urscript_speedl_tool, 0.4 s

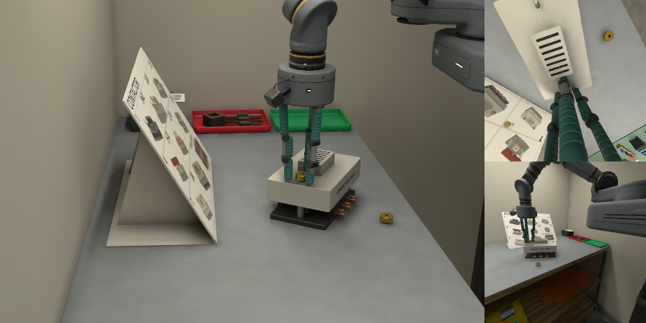R 117 477 1193, 0 100 0, 100 0 0, 34. Base. Camera 1427, 0 36 93, 100 -1 0

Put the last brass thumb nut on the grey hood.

speedl(in_tool([0.000, 0.001, -0.035, 0.00, 0.00, -0.12]), a=5)
rq_move(182)
set_base([0.000, 0.000, 0.000])
